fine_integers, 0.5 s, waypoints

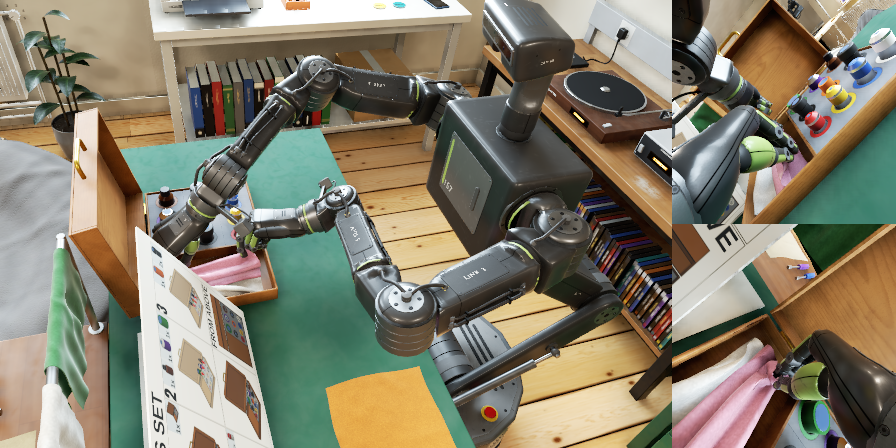R 672 -32 812, 7 -12 -99, 94 35 2, 0, tips 14 41 125, 25 49 125, 5 48 126, -10 43 56, -22 42 51. L 533 -45 820, 50 0 -87, -84 26 -48, 0, tips 15 -45 125, 26 -50 126, 6 -52 128, -10 -42 56, -22 -42 51. Base. Camera 649 715 1635, -27 -67 -69, -95 30 8
67230,-3224,81165,17180,24794,-955,0,1443,4113,12550,2460,4937,12540,519,4773,12557,-997,4327,5606,-2194,4202,5090,53273,-4494,82021,-16376,21427,-4335,0,1477,-4521,12507,2597,-4979,12556,627,-5231,12756,-975,-4242,5577,-2192,-4159,5091,0,0,0

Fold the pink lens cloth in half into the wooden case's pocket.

67236,-2538,82026,17726,24861,-418,0,1612,5931,11909,2161,4122,12271,502,4090,12195,-1008,4351,5595,-2158,4201,5085,53285,-3709,82763,-16315,21381,-4304,0,1641,-6258,11888,2142,-3962,12222,583,-4078,12174,-988,-4229,5577,-2147,-4131,5121,0,3,0
